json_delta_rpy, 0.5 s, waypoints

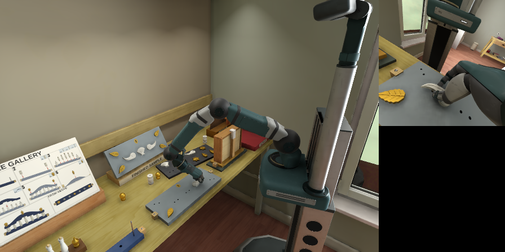R 471 60 44, -8 -36 -93, -97 23 0, 7, tips 17 31 125, 17 60 126, 6 45 63. Base. Camera 116 977 833, 36 -83 -42, -92 -38 -4

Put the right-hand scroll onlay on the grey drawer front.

{"arm": {"position": {"x": 0.2, "y": -4.8, "z": -5.3}, "rotation": {"roll": 2.7, "pitch": -0.7, "yaw": 2.0}, "grip": 0.00, "thumb": {"thumb_x": 2.1, "thumb_y": 15.1, "thumb_z": -4.7}, "index": {"index_x": 1.8, "index_y": -15.2, "index_z": -5.2}, "middle": {"middle_x": 0.0, "middle_y": 0.0, "middle_z": -0.1}}}
